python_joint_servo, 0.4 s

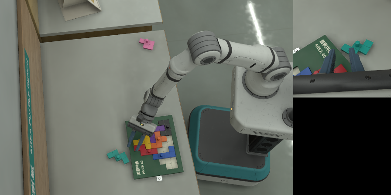R joints -20 51 111 115 46 20, 570 343 72, 25 78 -57, 95 -31 -1, 29. Torso joints 588. Base. Camera 540 852 1676, 0 -42 -91, -99 -13 6
arm.servo_j([-0.354, 0.892, 1.937, 2.010, 0.798, 0.356])
arm.gripper.move(0.029)
torso.move(0.588)
base.move(0.000, 0.000, 0.000)

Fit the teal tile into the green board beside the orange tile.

arm.servo_j([-0.345, 0.961, 1.805, 1.992, 0.746, 0.429])
